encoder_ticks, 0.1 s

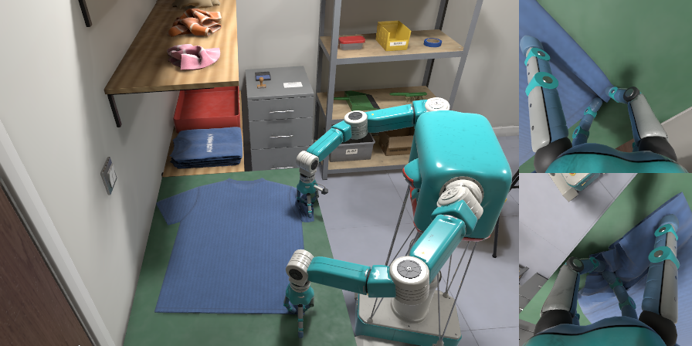R joints 83 11 -78 54 86 -82 43, 518 -2 9, -3 -1 -100, 96 26 -3, 0, tips 0 -9 119, 87 0 116, 0 3 115, -87 0 116. L joints 50 75 -55 79 -94 80 -155, 476 515 14, 0 1 -100, -98 -19 0, 12, tips 0 9 123, 93 0 111, 0 -16 123, -92 0 112. Torso joints 431. Base. Camera 392 1232 1112, 20 -77 -61, -97 -22 -4
2997,2174,1165,2661,3021,1110,2541,0,0,-9,119,87,0,116,0,3,115,-87,0,116,2616,2899,1419,2944,982,2957,280,12,0,9,123,93,0,111,0,-16,123,-92,0,112,431,0,0,2048

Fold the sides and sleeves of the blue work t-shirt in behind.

2996,2169,1164,2652,3020,1113,2537,0,0,8,109,86,0,117,0,-17,101,-86,0,117,2616,2896,1417,2938,982,2958,277,8,0,4,123,96,0,109,0,-16,123,-96,0,108,430,0,0,2048
